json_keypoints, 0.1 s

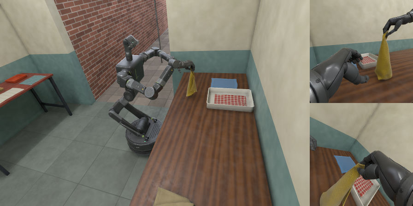R 611 8 315, 31 38 -87, 64 60 48, 0, tips 19 47 122, 20 59 127, 4 51 123, -12 48 122, -28 51 109. L 493 232 200, 40 -70 -59, -82 2 -57, 58, tips 15 -10 124, 21 -84 125, 4 -83 125, -13 -84 121, -27 -86 109. Base. Camera 829 -1388 986, -33 74 -58, 94 31 -13
{"right": {"points": [574.0, -38.0, 419.9, 604.3, 1.5, 310.2, 617.0, 13.5, 319.9], "thumb": [19.2, 47.3, 121.6], "index": [20.4, 59.4, 126.9], "middle": [4.2, 50.6, 123.4], "ring": [-12.2, 48.3, 121.6], "little": [-27.7, 50.8, 109.3]}, "left": {"points": [444.9, 315.1, 271.9, 460.9, 232.2, 178.0, 525.2, 230.9, 222.9], "thumb": [14.8, -10.1, 124.2], "index": [21.3, -83.7, 125.2], "middle": [3.8, -83.2, 125.5], "ring": [-12.9, -84.1, 121.4], "little": [-27.0, -86.5, 109.1]}, "base": [0.0, 0.0, 0.000]}

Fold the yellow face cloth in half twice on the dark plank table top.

{"right": {"points": [569.4, -43.5, 384.2, 598.3, -4.6, 273.9, 610.8, 7.9, 283.4], "thumb": [19.7, 71.8, 107.6], "index": [19.6, 35.2, 116.6], "middle": [4.7, 45.6, 120.8], "little": [-27.5, 51.2, 109.3]}, "left": {"points": [447.8, 312.3, 272.6, 461.8, 230.9, 177.0, 526.8, 228.1, 221.4], "thumb": [14.9, -10.2, 124.2], "index": [21.3, -83.1, 125.2], "middle": [3.8, -82.6, 125.5], "ring": [-12.9, -83.9, 121.4], "little": [-27.0, -86.4, 109.2]}, "base": [0.2, 0.0, 0.000]}
